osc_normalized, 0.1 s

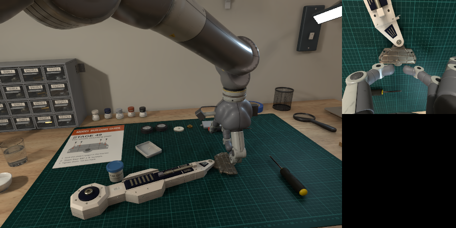R 834 -75 42, 7 2 -100, 75 66 6, 19, tips 0 -23 158, 30 124 158, 0 20 160, -30 124 158. Camera 301 -308 396, 70 61 -37, 64 -77 -4

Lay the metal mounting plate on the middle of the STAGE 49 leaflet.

[-0.001, 0.000, -0.051, 0.000, 0.000, 0.000, 0.75, 0.000, 0.000, 0.000, 0.000, 0.000, 0.000, 0.000, 0.000, 0.000, 0.000, 0.000, 0.000]
